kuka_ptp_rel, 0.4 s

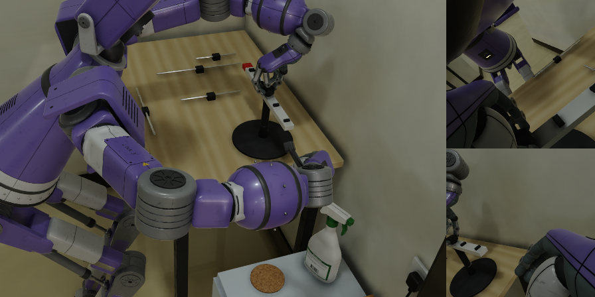R joints -29 114 56 91 157 -51 -17, 531 -206 193, -34 66 -67, 89 46 0, 39, tips 15 20 125, 21 74 126, 4 74 125, -12 75 122. L joints 138 19 -102 57 131 -116 -131, 534 123 184, -1 0 -100, 99 12 -1, 21, tips 22 -29 124, 24 -65 125, 5 -65 125, -10 -43 56. Torso joints 270. Base. Camera 227 -1075 997, 12 75 -65, 99 -12 5

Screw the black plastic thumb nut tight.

R: GRIP(39.5)
L: GRIP(25.4)
L: SET_thumb({thumb_x 11.1, thumb_y 17.7, thumb_z 5.5})
L: SET_index({index_x 0.7, index_y -11.5, index_z 2.9})
L: SET_middle({middle_x -1.2, middle_y -10.8, middle_z 3.3})
